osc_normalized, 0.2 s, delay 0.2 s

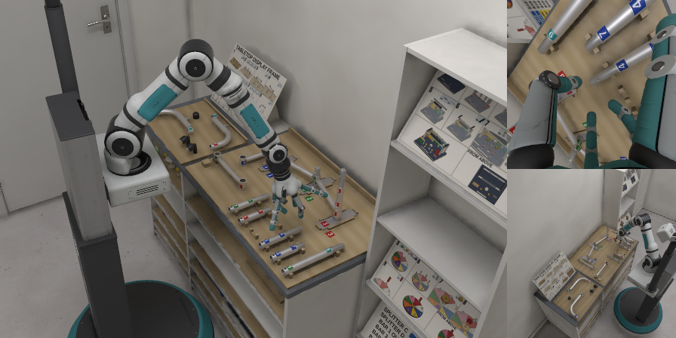R 562 -233 122, 24 -20 -95, -8 97 -22, 59, tips 0 -38 147, 113 -37 129, 22 30 147, -22 31 147, -113 -37 129. Base. Camera -228 -1590 1488, 34 72 -60, 91 -42 1

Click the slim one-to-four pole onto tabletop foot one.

[-0.109, -0.013, -0.085, 0.022, 0.202, -0.028, 0.25, 0.000, 0.000, 0.000, 0.000, 0.000, 0.000, 0.000, 0.000, 0.000, 0.000, 0.000, 0.000, 0.000, 0.000, 0.000, 0.000, 0.000, 0.000]
